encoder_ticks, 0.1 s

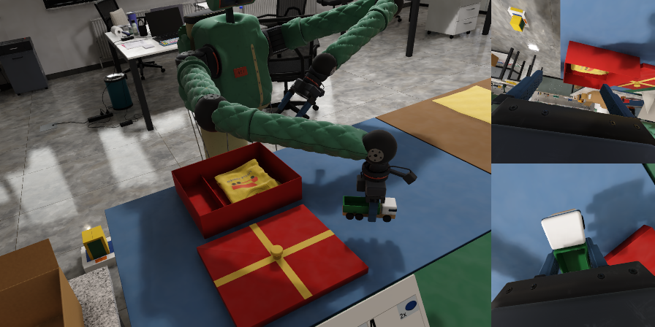R joints 92 28 -95 54 -86 87 -13, 1042 -279 68, 0 0 -100, 63 -77 0, 46. L joints 111 31 -108 121 -54 31 147, 575 -140 188, -16 -72 -67, 97 -22 0, 110. Torso joints 564. Camera 1488 -993 761, -70 48 -53, 62 78 -10
3095,2367,963,2666,1066,3037,1898,46,3307,2403,823,3428,1429,2401,3722,110,564

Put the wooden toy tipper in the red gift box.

3104,2377,964,2678,1069,3047,1911,36,3307,2403,823,3428,1428,2401,3722,110,564
